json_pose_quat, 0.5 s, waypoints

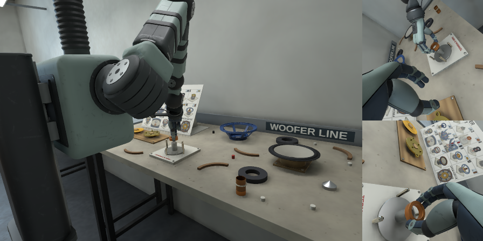R 410 49 79, 0 1 -100, 71 70 0, 31, tips 13 17 104, 20 61 105, 5 60 105, -9 35 47. L 411 258 171, 1 0 -100, -34 94 0, 35, tips 12 -16 105, 20 -63 106, 6 -63 106, -9 -34 55. Base. Camera -169 -564 351, 70 68 -23, 68 -73 -7
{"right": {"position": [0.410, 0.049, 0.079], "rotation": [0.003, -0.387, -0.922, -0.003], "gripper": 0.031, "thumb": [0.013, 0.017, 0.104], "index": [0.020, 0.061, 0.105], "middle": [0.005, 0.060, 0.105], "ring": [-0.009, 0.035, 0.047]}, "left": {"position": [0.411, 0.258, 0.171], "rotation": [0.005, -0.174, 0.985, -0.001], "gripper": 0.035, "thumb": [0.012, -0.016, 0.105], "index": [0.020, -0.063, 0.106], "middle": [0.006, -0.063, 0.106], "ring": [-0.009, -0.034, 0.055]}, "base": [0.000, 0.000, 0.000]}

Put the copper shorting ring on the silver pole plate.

{"right": {"position": [0.410, 0.049, 0.069], "rotation": [-0.001, -0.383, -0.924, 0.002], "gripper": 0.016, "thumb": [0.014, 0.028, 0.102], "index": [0.019, 0.054, 0.104], "middle": [0.005, 0.055, 0.104]}, "left": {"position": [0.411, 0.258, 0.170], "thumb": [0.013, -0.016, 0.105], "index": [0.020, -0.063, 0.105], "middle": [0.006, -0.064, 0.106]}}
